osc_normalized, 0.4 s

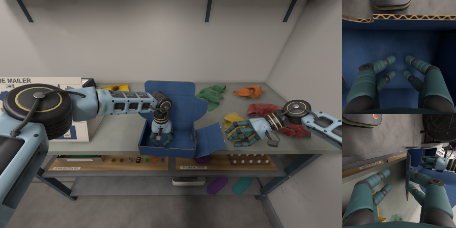R 479 -258 905, 5 74 -67, 5 67 74, 35, tips 19 -26 131, 19 25 131, -19 24 131, -19 -25 131. L 520 41 836, 0 1 -100, 7 100 1, 16, tips 19 18 130, 19 -14 129, -19 -15 129, -19 15 130. Base. Camera 136 -1 1329, 76 0 -65, 0 -100 0

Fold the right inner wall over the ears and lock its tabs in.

[0.041, 0.174, -0.072, 0.000, 0.000, 0.000, 0.03, 0.000, -0.008, 0.001, 0.000, 0.008, 0.000, 0.000, 0.009, 0.000, 0.000, -0.009, 0.000, 0.000, 0.000, 0.000, 0.000, 0.000, 0.000, 0.60, 0.000, 0.008, 0.001, 0.000, -0.006, -0.002, 0.000, 0.000, 0.000, 0.000, 0.006, 0.001, 0.000, 0.000, 0.000]
